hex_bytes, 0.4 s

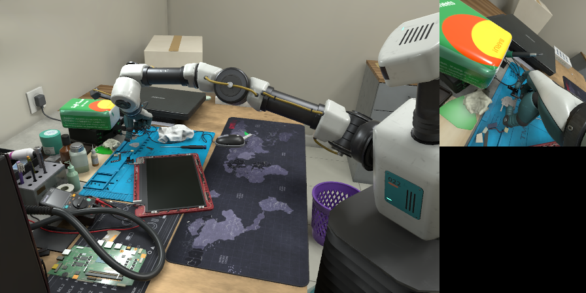R -275 528 1030, -11 99 2, 16 0 99, 29, tips 17 17 107, 17 77 108, 6 44 64, -10 41 57, -22 42 52. Camera 560, 1 47 88, 100 -3 0

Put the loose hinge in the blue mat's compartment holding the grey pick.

7EB8089087F47E281ADC9800800800800800800800800800800800800800800800
